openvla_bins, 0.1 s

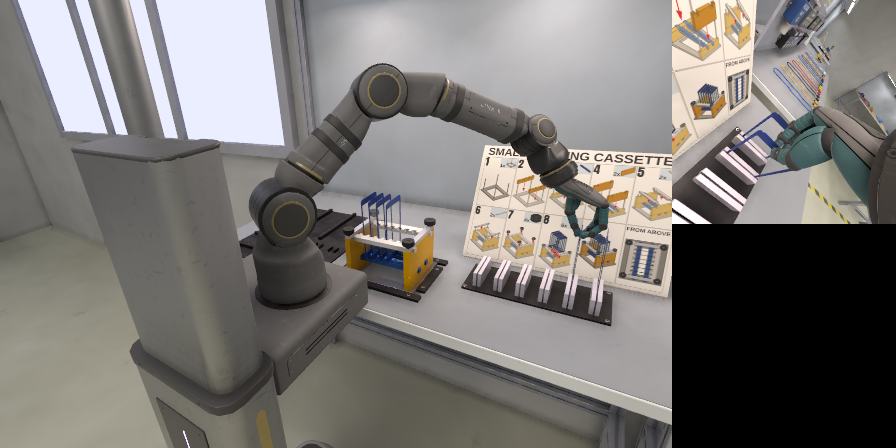R 483 17 745, 8 91 40, 83 16 -54, 0, tips 14 34 103, 18 44 103, 4 44 101. Base. Camera 502, -8 -91 -40

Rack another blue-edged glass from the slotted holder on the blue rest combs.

127 120 125 128 128 128 0 128 128 128 128 128 128 128 128 128 128 128 128
